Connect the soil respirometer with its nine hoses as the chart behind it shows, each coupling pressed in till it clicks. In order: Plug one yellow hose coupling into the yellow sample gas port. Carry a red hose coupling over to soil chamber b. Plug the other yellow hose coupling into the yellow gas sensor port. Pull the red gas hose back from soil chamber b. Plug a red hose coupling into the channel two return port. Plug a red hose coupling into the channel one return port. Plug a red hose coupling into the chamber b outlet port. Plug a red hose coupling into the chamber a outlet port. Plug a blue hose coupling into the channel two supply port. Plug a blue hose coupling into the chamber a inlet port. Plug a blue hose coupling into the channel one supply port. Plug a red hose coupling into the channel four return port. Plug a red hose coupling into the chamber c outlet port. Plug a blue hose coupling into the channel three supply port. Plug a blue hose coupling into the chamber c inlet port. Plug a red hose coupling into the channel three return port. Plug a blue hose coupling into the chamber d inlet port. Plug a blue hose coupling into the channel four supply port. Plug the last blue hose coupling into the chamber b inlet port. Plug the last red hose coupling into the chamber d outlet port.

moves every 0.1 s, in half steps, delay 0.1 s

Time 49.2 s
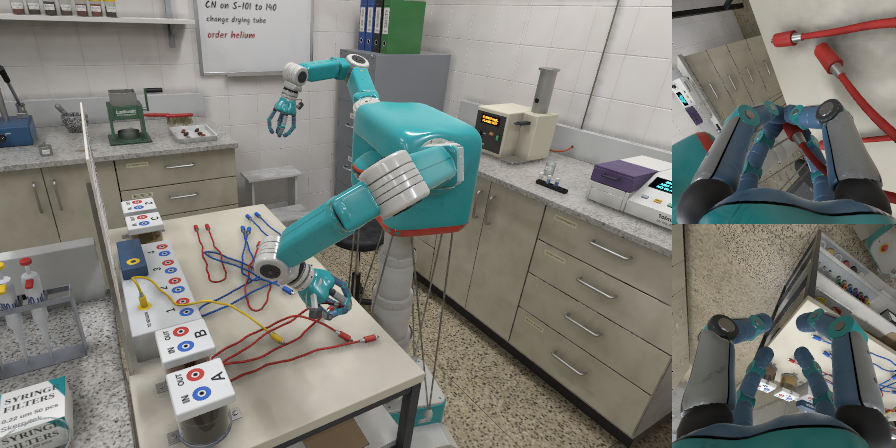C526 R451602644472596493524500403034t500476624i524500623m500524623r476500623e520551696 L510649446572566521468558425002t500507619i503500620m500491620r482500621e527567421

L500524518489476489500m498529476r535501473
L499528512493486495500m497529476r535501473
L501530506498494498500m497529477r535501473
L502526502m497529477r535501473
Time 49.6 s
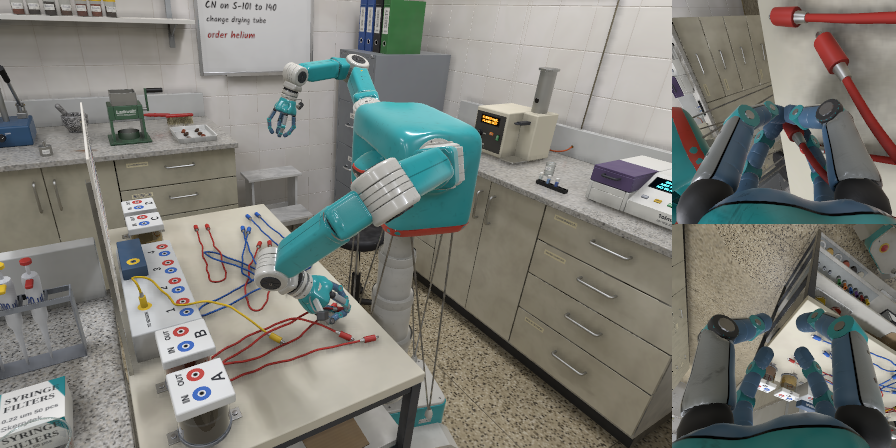C526 R451602644472596493524500403034t500476624i524500623m500524623r476500623e520551696 L510655449572564526481554418002t500507619i503500620m500491620r482500621e524571423

L502520500500500500500t500486490i477500480m498523483r528501481
L500510500t500495497i491500494m499509495r511501495
Lt500501500i501500500m500499500r499500500
Lt500502500i502500500m500498500r499500500
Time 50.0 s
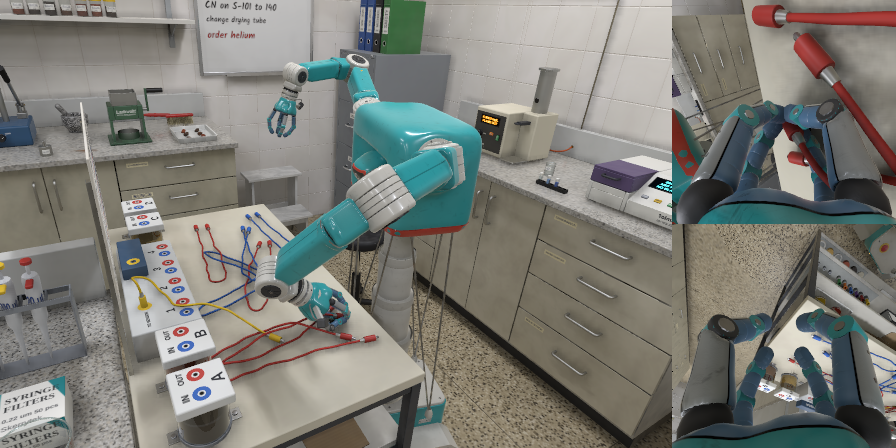C526 R451602644472596493524500403034t500476624i524500623m500524623r476500623e520551696 L510658449572564526481554418005t500508619i505500620m500490621r480500622e523573423

Lt500503500i503500500m500497500r498500500
Lt500503500i503500500m500497500r497500500
Lt500509502i514500501m500490501r491500501
Lt500512503i515500502m500487502r489500501
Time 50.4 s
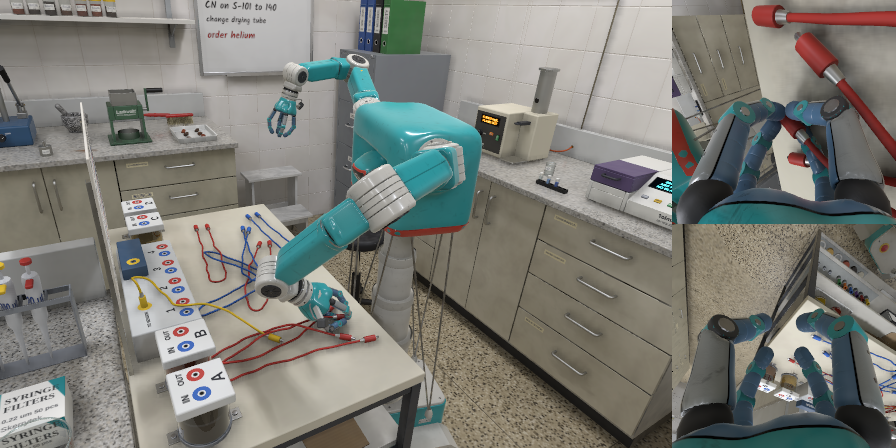C526 R451602644472596493524500403034t500476624i524500623m500524623r476500623e520551696 L510658449572564526481554418014t500513620i510500621m500485621r478500621e523573423

Lt500512503i513500502m500491502r487500502
Lt500506502i508500502r487500502
Lr486500503
Lt500502501r486500503
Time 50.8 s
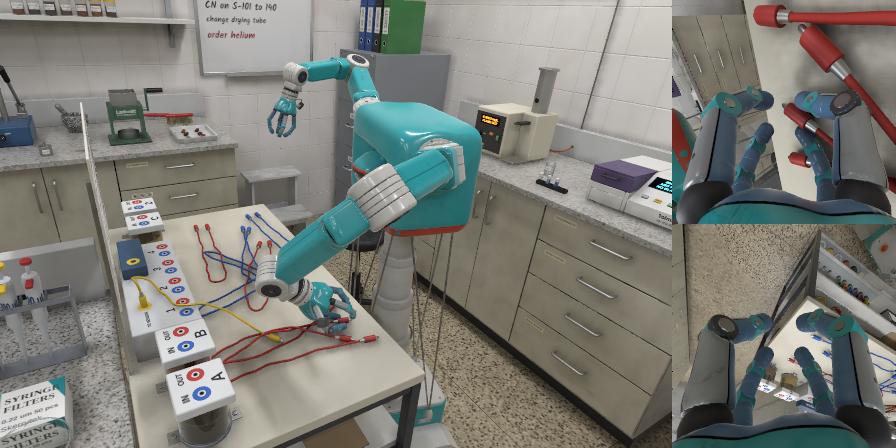C526 R451602644472596493524500403034t500476624i524500623m500524623r476500623e520551696 L510657449572564526481555418032t500522623i523500623m500477623r475500621e523573423

L500500500r485500503
L500488500r484500503
L500474500t500502501r483500503
L500452500498502502500t500501500
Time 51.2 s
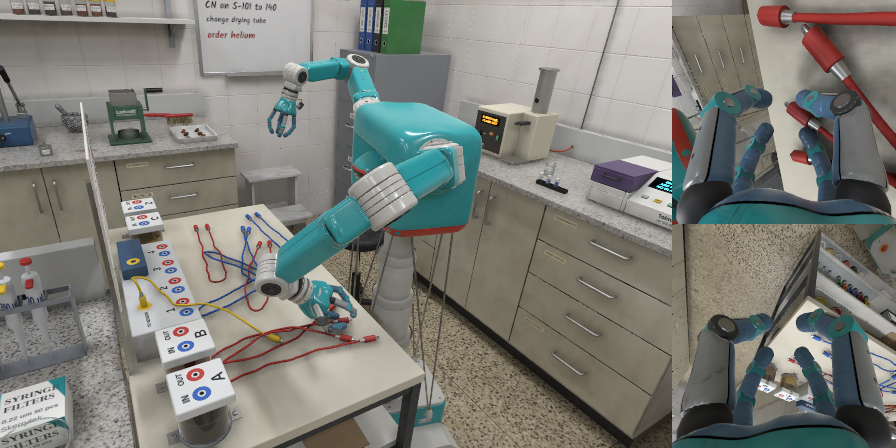C526 R451602644472596493524500403034t500476624i524500623m500524623r476500623e520551696 L510655449572564526481554418034t500524623i523500623m500476623r463500624e524571423

L500434500499506504500r503500500
L502434498499516508500t500499500r512500499
L501444494498526514500r516500499
L499460490498534518500r513500499e514460502
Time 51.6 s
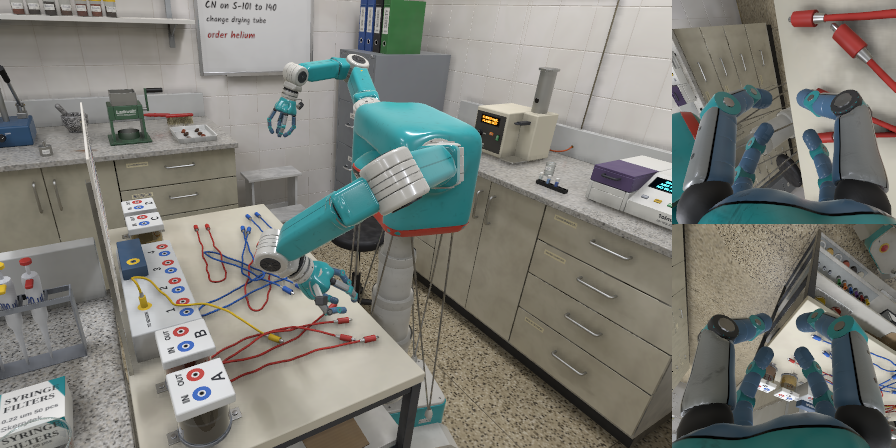C526 R451602644472596493524500403034t500476624i524500623m500524623r476500623e519551696 L510642448570569517468552421034t500524623i523500623m500476623r469500624e529562421

L498474486496538519500
L499492478496532513500
L498504468497524508500
L498512468
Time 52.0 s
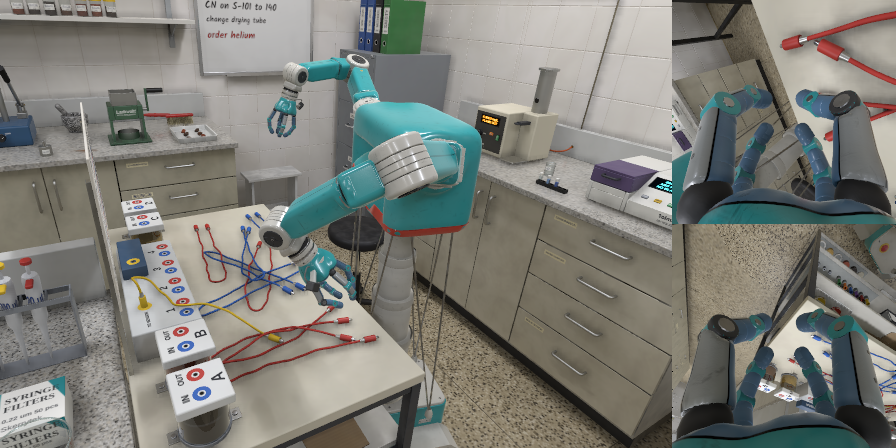C526 R451602644472596493524500403034t500476624i524500623m500524623r476500623e520551696 L510640443565576499445546430033t500523624i523500623m500476623r476500623e531558421

L499514474500504500500
L500508486
hold
hold
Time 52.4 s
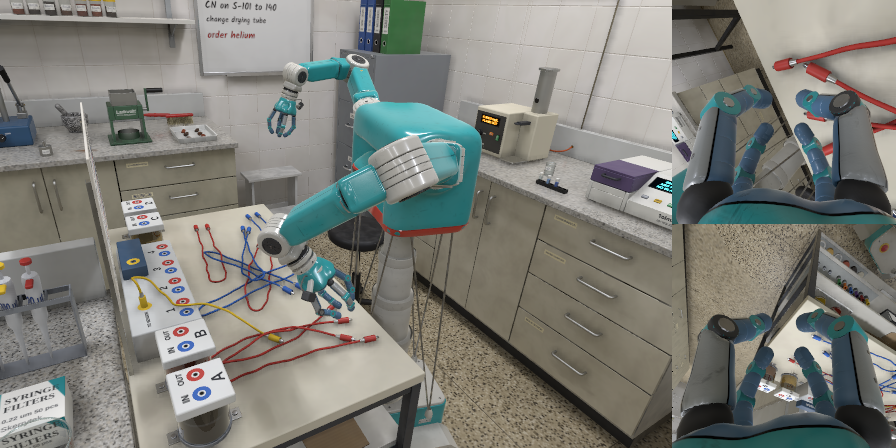C526 R451602644472596493524500403034t500476624i524500623m500524623r476500623e520551696 L509643440565576498444546431034t500523624i523500623m500476623r476500623e531559421

hold
hold
hold
L500500502
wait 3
L503508496500508502500
